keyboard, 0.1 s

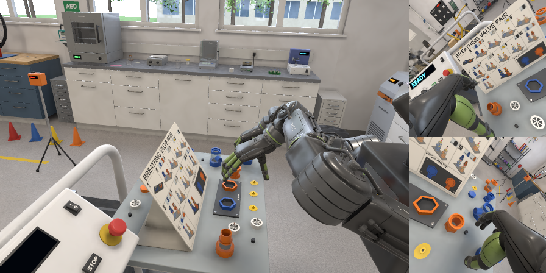R 213 591 1085, 0 100 0, -96 0 28, 70, tips 15 5 124, 24 89 125, 6 89 125, -10 40 66, -22 39 60. L 133 431 658, 0 100 0, 99 0 -10, 96, tips 15 12 123, 21 -106 124, 4 -106 125, -13 -107 122, -28 -104 102. Base. Camera 692, 1 43 90, 100 -3 0

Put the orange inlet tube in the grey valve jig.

R> a13 f1 s7 e3
